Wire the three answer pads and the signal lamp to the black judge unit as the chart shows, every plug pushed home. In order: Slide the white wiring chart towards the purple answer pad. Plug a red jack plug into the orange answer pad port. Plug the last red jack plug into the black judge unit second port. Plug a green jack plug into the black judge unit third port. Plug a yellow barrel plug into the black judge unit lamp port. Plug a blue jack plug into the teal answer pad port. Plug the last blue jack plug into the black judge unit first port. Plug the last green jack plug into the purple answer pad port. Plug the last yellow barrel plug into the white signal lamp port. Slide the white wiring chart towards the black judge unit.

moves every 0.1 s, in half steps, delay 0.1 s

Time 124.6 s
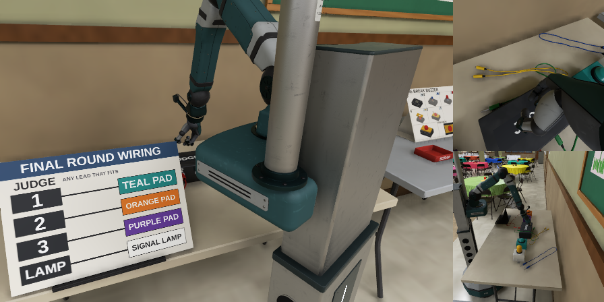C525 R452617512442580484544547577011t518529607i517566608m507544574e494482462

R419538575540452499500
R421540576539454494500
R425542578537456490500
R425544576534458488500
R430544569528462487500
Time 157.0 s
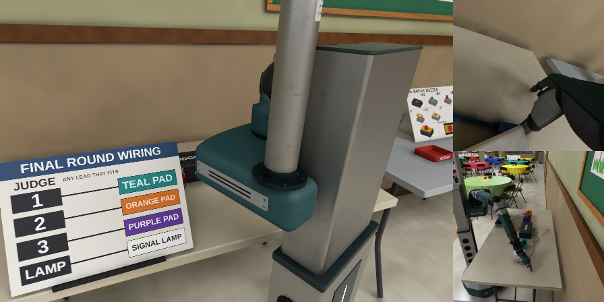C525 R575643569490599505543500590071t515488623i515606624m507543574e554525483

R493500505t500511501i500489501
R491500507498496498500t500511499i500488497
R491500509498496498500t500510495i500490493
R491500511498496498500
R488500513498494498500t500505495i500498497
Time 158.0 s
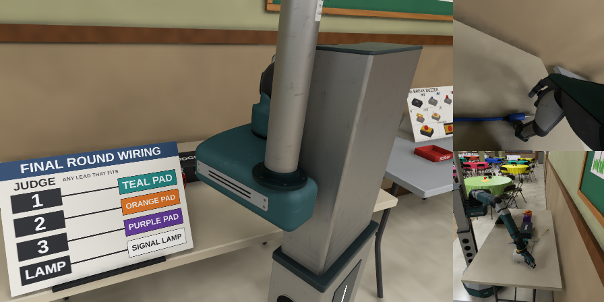C525 R570643574496600501530500595040t515509619i515584618m506543574e551529484

R488504513497484492500
R491508511497486492500
R493506509499490494500
R493504507501492494500
R495502506500494496500
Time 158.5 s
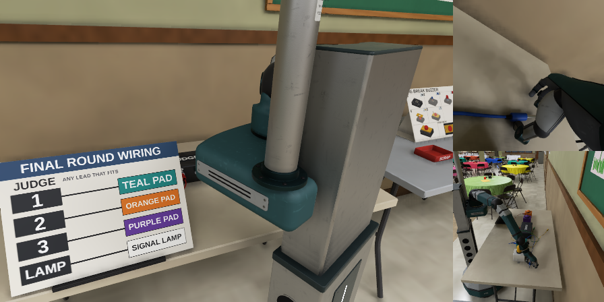C525 R568645577504600499518500598041t515508617i515585618m506543574e549533485

Rt500501500
hold
hold
hold
hold
R498504500500498500500t501508491i501489489
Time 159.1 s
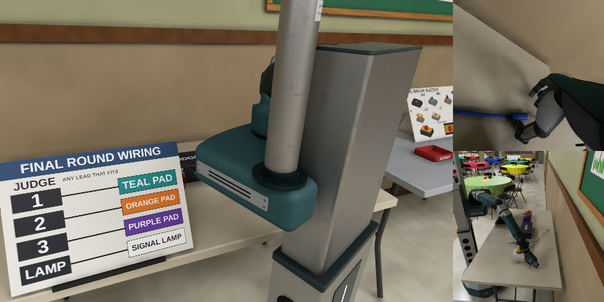C525 R568645578505600499516500599041t515508617i515585618m506543574e549533485

R496508500500496498500t501512489
R492510501500494496500t501510491i501490492
R490508501500494496500t501508496i501493498
R490506501498492496500t502510499
R490506503499492494500i500495500
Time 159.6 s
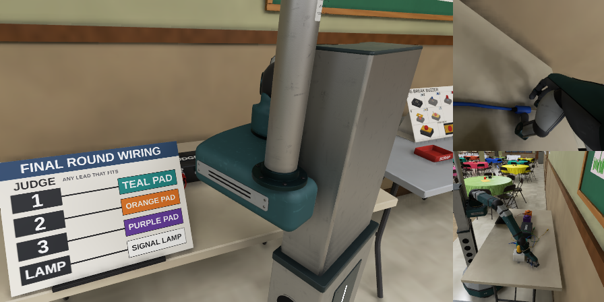C525 R566647578507600499512500599020t516522607i517570608m506543574e548535485

R489504505501490494500t500501499i500497499
R489500507501488494500t500505497i502489496m500500497
R489500507499488492500t501512494i503483492
R489500507499488492500t500500501i500501502m500500501
R489502505501488492500t500498502i499503503m500500501
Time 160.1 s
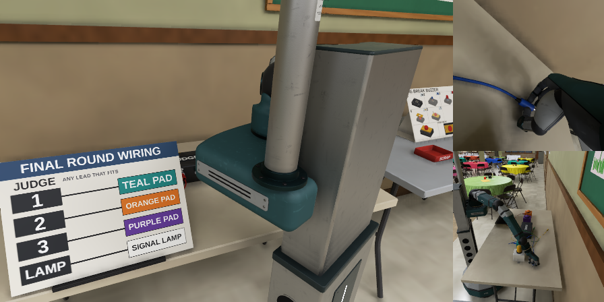C525 R564647579514599499502500600003t518532604i519558604m506543572e546536485

R491500505501488492500t499496501m500500498
R494500503501490492500t500498501i499504501m500500501
R494500503501490494500
R496500504500494496500
Ri500501500
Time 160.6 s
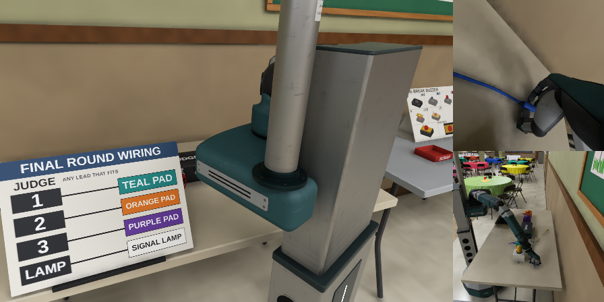C525 R562647580520598501493500600011t517528606i517565608m506543574e545537486

hold
B500500500
hold
R498500500500498498500
R498502498501494494500
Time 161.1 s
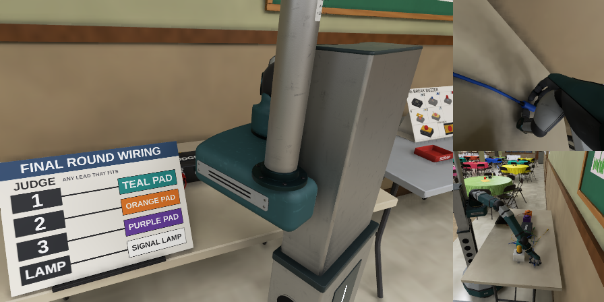C525 R562647580520598502492500600011t517528607i518566608m506543574e545537486

R496502496501490492500
R496504496501488490500
R496504496501488492500
R496504496499492494500
R498504498498494496500
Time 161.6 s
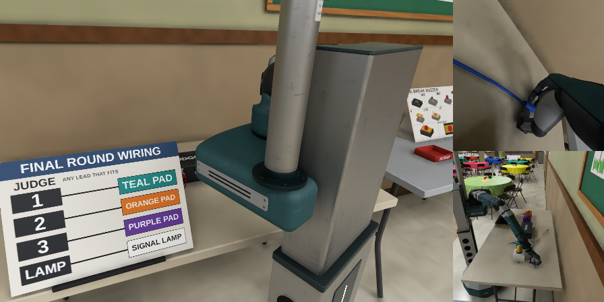C525 R562647580527596505484500599011t517528606i518566607m506543574e544536486

Ri500500501
hold
hold
hold
hold
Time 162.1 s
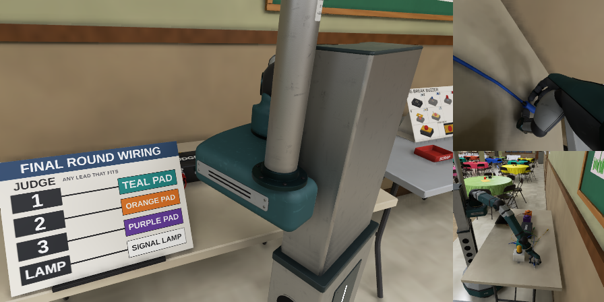C525 R561647580528596505482500598011t517528606i518565607m506543574e544536486

hold
Rt500505500i500496501
hold
Ri500495501
Ri500495501
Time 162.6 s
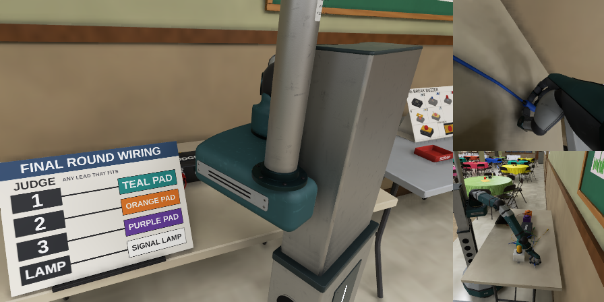C525 R561647580528596505482500598005t517532607i518562608m506543574e544536486

Rt500502500i500495500
R500506496t501502498i501496498m500500499
Rt501510494i502490494m500500497
Rt502516490i503485490
Rt502516491i503485491m500500497
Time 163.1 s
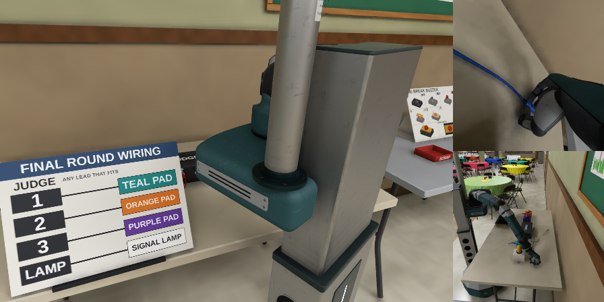C525 R561648580528596505482500598001t518535605i518558607m507543572e544536486

Rt502516492i503483490m500500497
Rm500500497
Rm500500497
Rm500500497
R500500498
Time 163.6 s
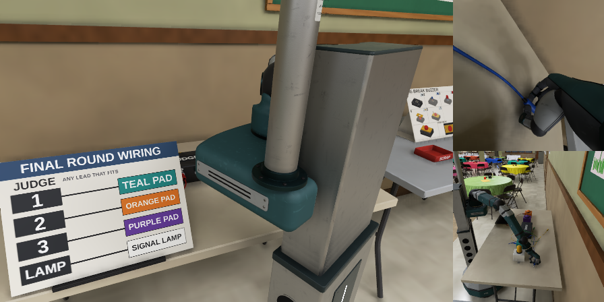C525 R561647580528596505482500598000t518536604i519558607m507543568e544536486

R500482498m500500497
R491460495500498500500m500500497
R470440483500494498500t501511495i502486492
R444438465500488498500t501507498i501490495m500501498
R423446453498484496500t501505498i501491495
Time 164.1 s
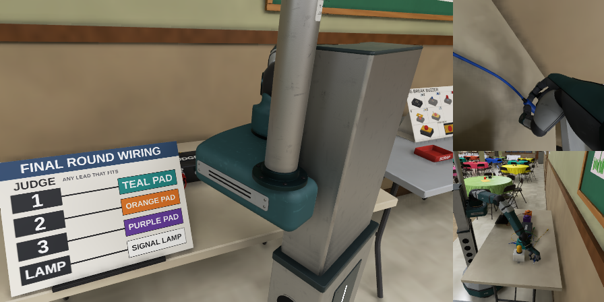C525 R557639577528596506479500598000t518536605i519558607m507543564e543527486

R410454446498480496500t501508497i502489494m500501499
R404458443498478496500t501511495i503488493m500501499
R402458443499478494500t501513493i502486491
R404460443498476496500t502515492i500485489
R404460439496476496500t503516491i497484489
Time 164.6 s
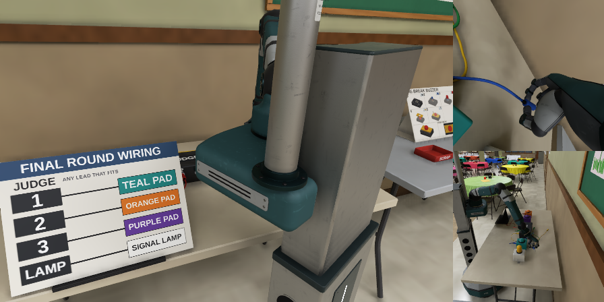C525 R534627564531594512461501592001t517535605i523557607m507545562e532505483

R407464433494476495500t504516491i501483488
R412466426493474493500
R421472415491474493500t503516492
R432478406487476492500
R447488397483476490500
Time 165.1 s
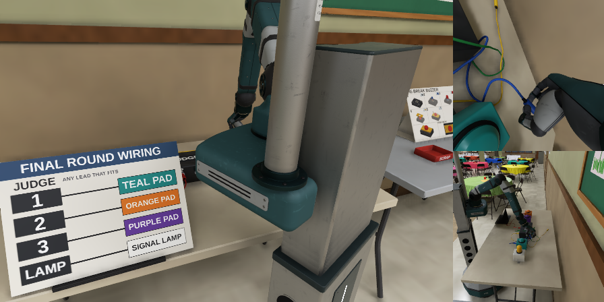C525 R513618545534593514442509581001t518536605i519557607m506545562e521489475

R460494391479476490500
R474502388477478489500
R485506386475480489500
R491512384473480489500
R495512385473480489500
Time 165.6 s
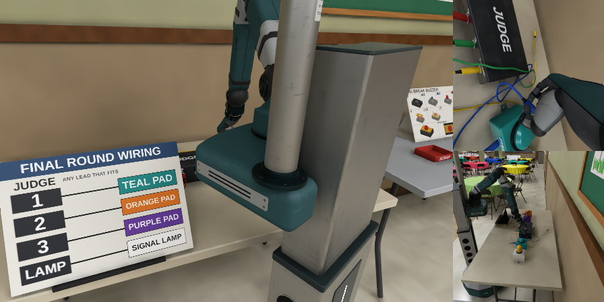C525 R506618516541591505429528565001t518535605i519557607m506545562e514479467

R495514385473478489500
R489514384475476489500
R477516387479472490500
R464518391485468492500
R447520401491464495500
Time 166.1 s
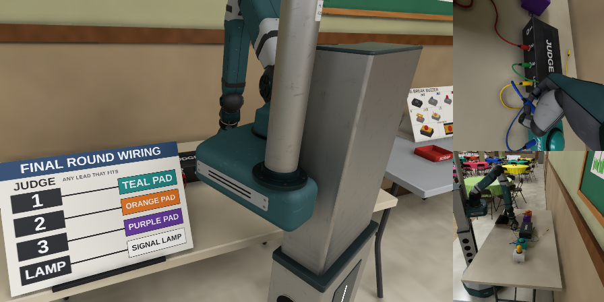C525 R503621486549587498421546541001t518535605i519557607m506545562e508475462

R429520414498462498500
R413520430504462502500
R402520443509464507500
R392522456513466512500
R387524463515466514500
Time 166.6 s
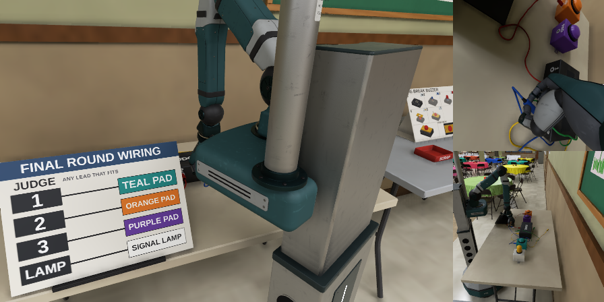C525 R483626469546587516412545514001t519535605i519557607m506545562e491478456

R387528469513464512500
R392530474509464507500
R411530482504466500500
R434530493501470494500
R453532505499476492500
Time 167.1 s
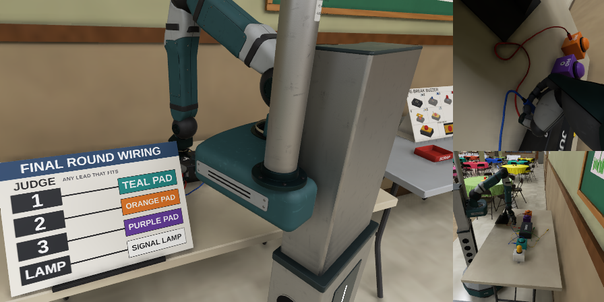C525 R458633464535587535409541489001t518535605i519557607m507545562e473486448

R464530514499484492500t501514494i503484489
R473524521t502514494
R484516520500502500500
R492506513t502512495i503486490
Rt501509497i502488492
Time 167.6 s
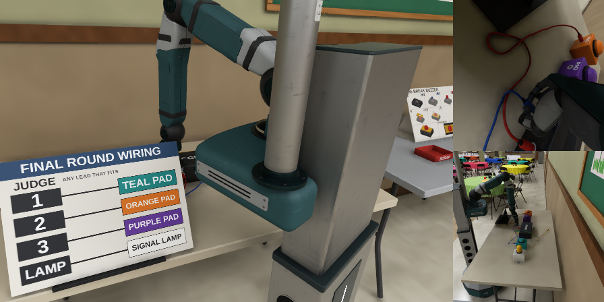C525 R451640469535586538412545481001t518535605i519557607m507545562e469494449

Rt501505499i502492494
R500500500
hold
Rt500507497i501492495
hold
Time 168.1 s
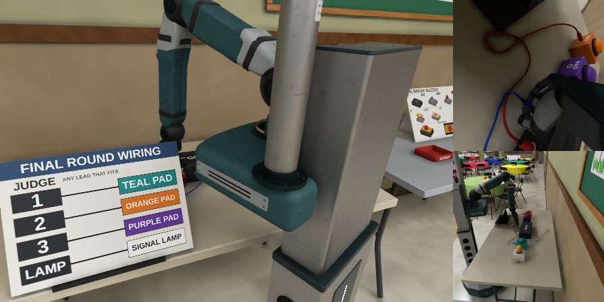C525 R451640469535586538412544482002t519534607i520557607m506545562e469494449

hold
hold
hold
hold
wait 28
R498498502498496496500
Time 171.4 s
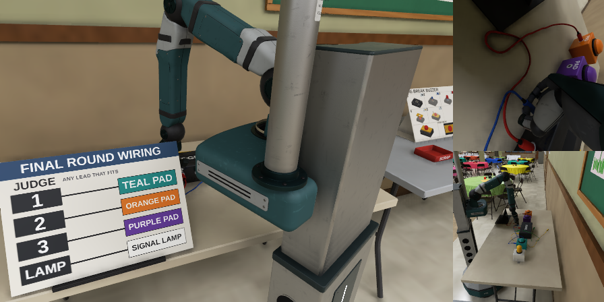C525 R451640469535586538412544482002t518534606i519557607m507545562e469494449

R496494504499490492500
R493494507499492494500
R493498509
R495500511
R495500511
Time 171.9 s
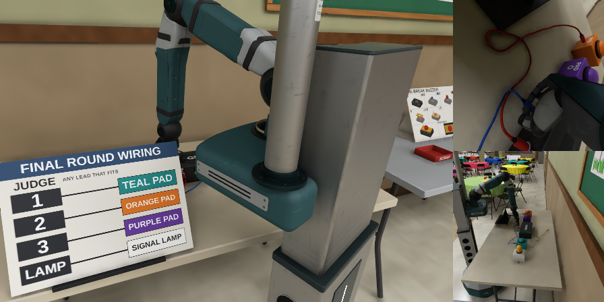C525 R450639471537585538415547477002t518534606i519557607m507545562e469493449

R494500513500500500500t500509496m500500501
R500500500t500513494i502488493
hold
Rt501514493i501488493
Ri499488493
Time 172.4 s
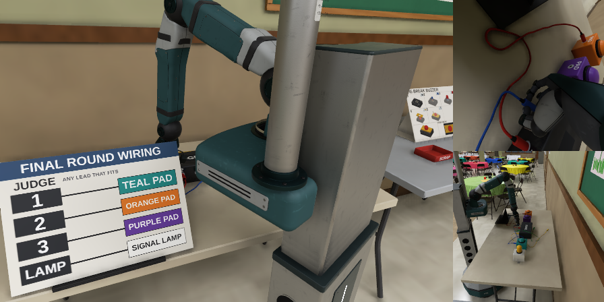C525 R450639471537585539415548477001t517534606i523556606m506545563e469494449

hold
hold
Rt503510495i502491495m500500499
Rt502508496i502492496
hold
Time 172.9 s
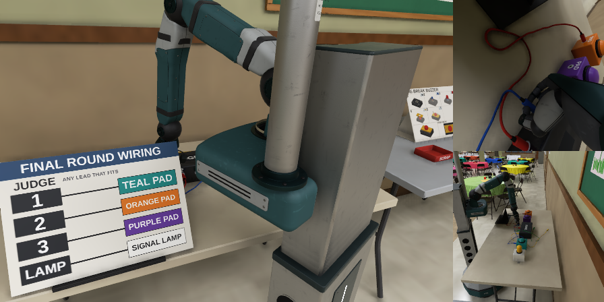C525 R450639471537585538415548477002t518534606i519557607m506545563e469494449

Rt501509496
hold
hold
hold
hold
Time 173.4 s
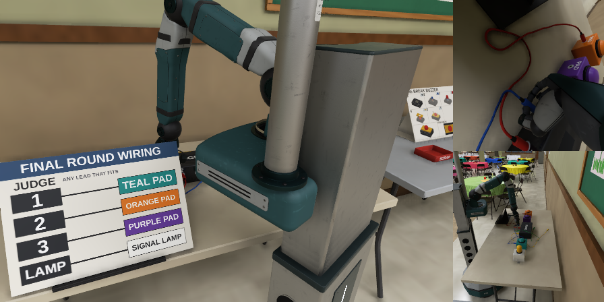C525 R450639471537585538415548477002t518534606i520557607m507545562e469494449

hold
hold
hold
hold
R500498498
R500498496
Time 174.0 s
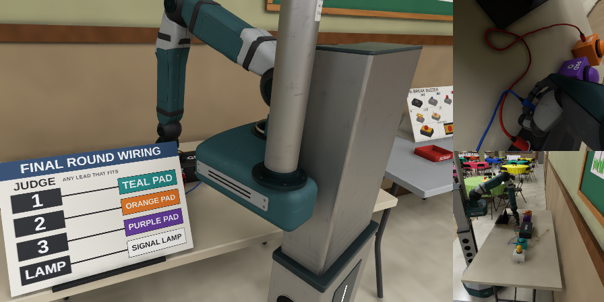C525 R450639471537585538415548477002t518534606i520557607m507545562e469494449

R499498492500498500500
hold
R500500498
hold
hold
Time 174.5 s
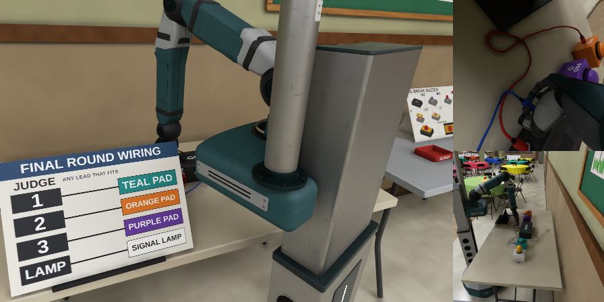C525 R450639470537585539415548476002t518534606i520557607m507545562e469493448

hold
hold
hold
hold
hold
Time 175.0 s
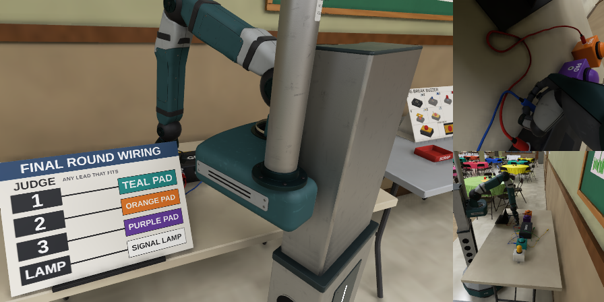C525 R450639470537585539415548476002t518534606i520557607m507545562e469493448

hold
hold
hold
hold
hold
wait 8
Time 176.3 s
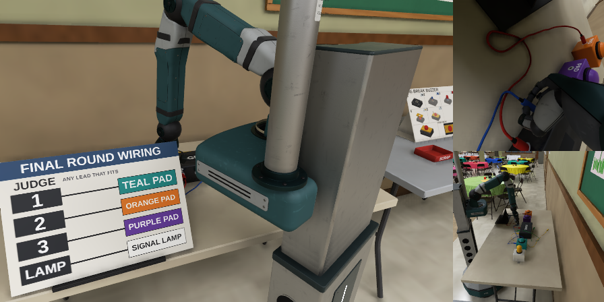C525 R450639470537585539415548476002t518534606i520557608m507545562e469493448

hold
hold
hold
hold
hold
Rt502509496
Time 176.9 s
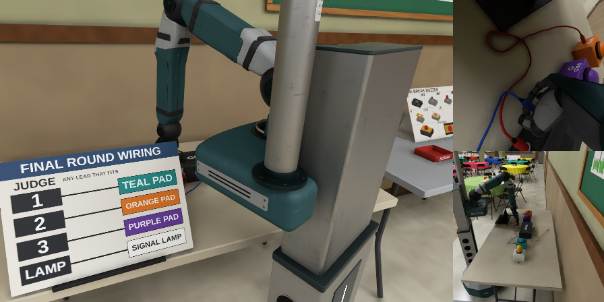C525 R450639470537585539415548476002t518534606i520557608m507545562e469493448

hold
hold
hold
hold
hold
hold
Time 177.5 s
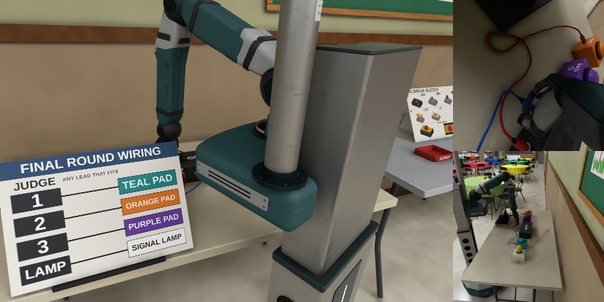C525 R450639470537585539415548476002t520534606i520557608m507545562e469493448

hold
hold
hold
hold
hold
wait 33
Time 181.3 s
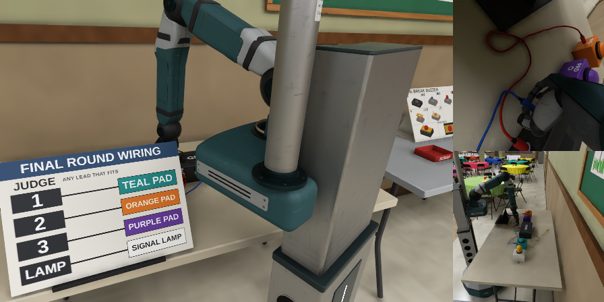C525 R450639470537585539415548476002t520534606i520557608m507545562e469493448

hold
hold
hold
hold
hold
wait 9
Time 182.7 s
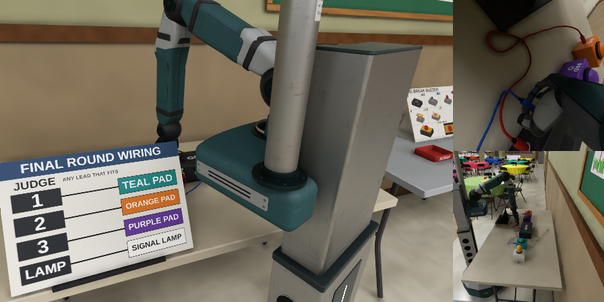C525 R450639470537585539415548476002t520534606i520557608m507545562e469493448

hold
hold
hold
hold
hold
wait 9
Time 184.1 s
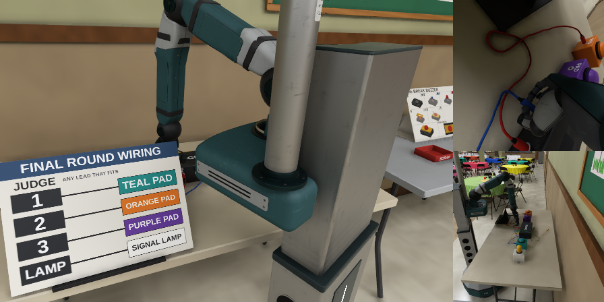C525 R450639470537585539415548476002t520534606i520557608m507545562e469493448

hold
hold
hold
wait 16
Rt500509496i501491494
hold
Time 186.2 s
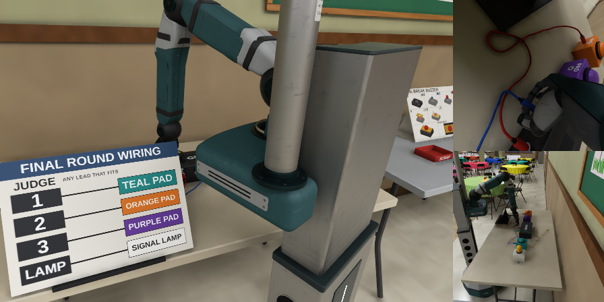C525 R450639470537585539415548476002t520534606i520557608m507545562e469493448

hold
hold
hold
hold
hold
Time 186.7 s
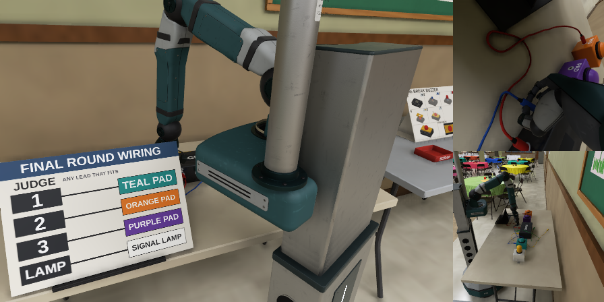C525 R450639470537585539415548476002t519534606i521557607m507545562e469493448

R500500500498504500500
R500500502496510498500
R500500504492514495500
R500500504491516495500
R502500504491516495500
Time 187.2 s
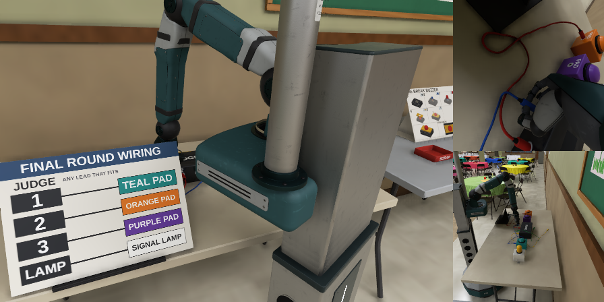C525 R450639470541585533415549481002t519534606i521557607m507545562e469494449

R500498504492514495500
R500500502494512495500
R500500502496508498500
R500500502498504498500
hold
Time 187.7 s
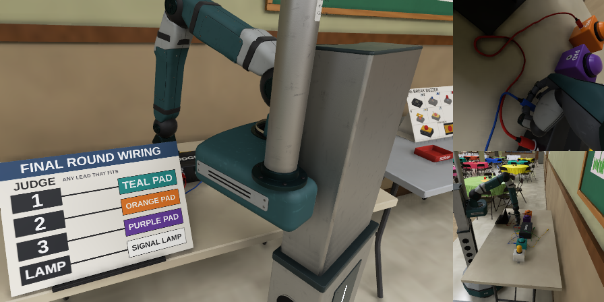C525 R451639471547585524415551487002t519534606i521557607m507545562e469494450

hold
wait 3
R500500502502502502500
R498500504504502504500
R497500508504500504500
R497500510502500502500
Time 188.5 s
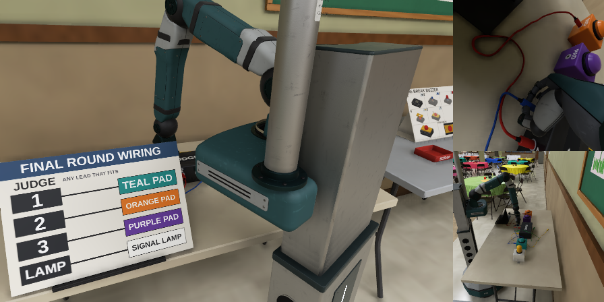C525 R450639471546585524414550488002t519534606i521557607m507545562e469494450

R495500511
R495500511
R495500511
hold
hold
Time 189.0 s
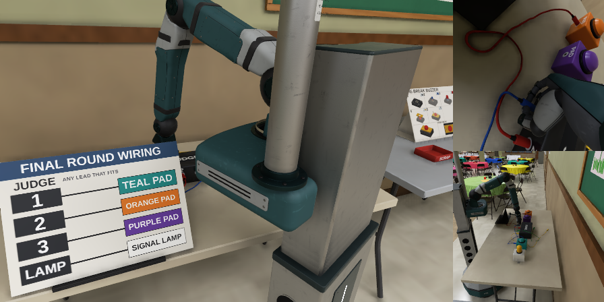C525 R449639474546586525414549489002t519534606i521557607m507545562e470495451

Rt502511495i500490494m500500501
Rt501509496i499491495
R500500502t501510496i500490495
R500500502498494496500t502513494i502488493
R500500504495484489500t502515493i503486491
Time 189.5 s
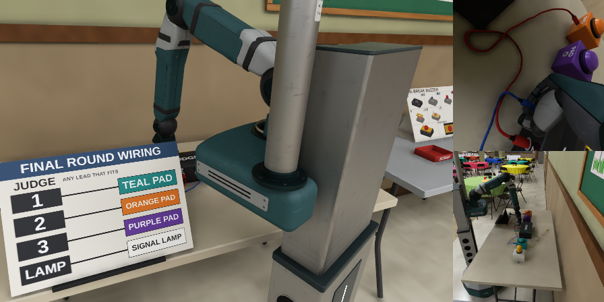C525 R449639474546585525414550488002t519534606i518557608m506545563e470495451

R498500504492478485500t502517492i503485490
R498500504492478485500t503518490i504483488
R495500508493486489500t502518490i504482488
R495500511
R492498515
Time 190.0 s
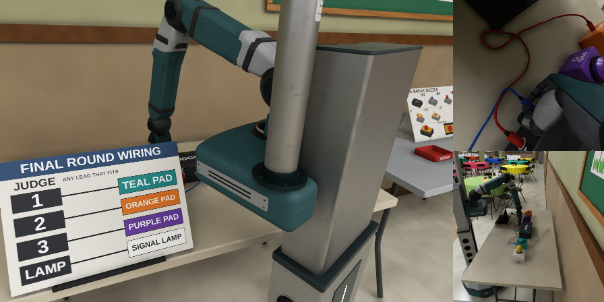C525 R449639475551582527423557472001t521535606i519557607m506545563e469497451

R492498515
R494500513
hold
hold
R500500502t500509496i502490495
